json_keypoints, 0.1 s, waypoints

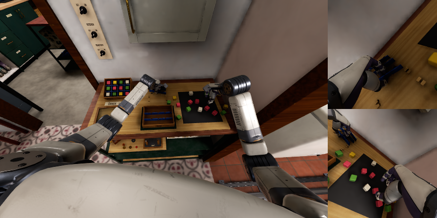R 588 -155 154, 0 0 -100, 97 24 0, 21, tips 15 21 124, 16 72 125, 6 44 75, -10 40 66, -21 39 59. L 705 184 31, 7 0 -100, -100 3 -7, 13, tips 15 -33 124, 24 -61 125, 7 -61 125, -10 -40 66, -21 -39 60. Base. Camera 121 14 643, 57 11 -81, 20 -98 0
{"right": {"points": [587.7, -155.1, 273.9, 567.6, -160.3, 153.9, 607.6, -150.4, 153.9], "thumb": [15.2, 21.5, 124.5], "index": [15.6, 71.6, 125.4], "middle": [6.1, 43.6, 74.6], "ring": [-10.0, 40.1, 66.4], "little": [-21.0, 39.0, 59.2]}, "left": {"points": [696.5, 184.3, 150.9, 688.8, 184.7, 30.0, 722.0, 183.5, 32.5], "thumb": [14.7, -32.8, 124.3], "index": [24.2, -61.0, 125.3], "middle": [6.6, -61.1, 125.0], "ring": [-9.9, -40.2, 66.0], "little": [-21.3, -38.6, 59.9]}, "base": [0.0, 0.0, 0.000]}

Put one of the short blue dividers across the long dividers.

{"right": {"points": [587.9, -155.3, 273.9, 568.4, -160.3, 154.0, 607.3, -150.6, 153.9], "thumb": [15.2, 21.8, 124.4], "index": [14.7, 71.4, 125.3], "middle": [6.0, 43.7, 74.8], "ring": [-10.2, 40.4, 66.2], "little": [-21.4, 39.0, 60.1]}, "left": {"points": [696.0, 184.6, 152.1, 689.8, 184.4, 31.2, 721.0, 183.6, 33.6], "thumb": [14.7, -35.3, 124.3], "index": [23.7, -58.6, 125.3], "middle": [6.6, -59.1, 125.0], "ring": [-9.9, -40.3, 66.0], "little": [-21.1, -38.6, 60.0]}, "base": [0.2, -0.7, 0.000]}
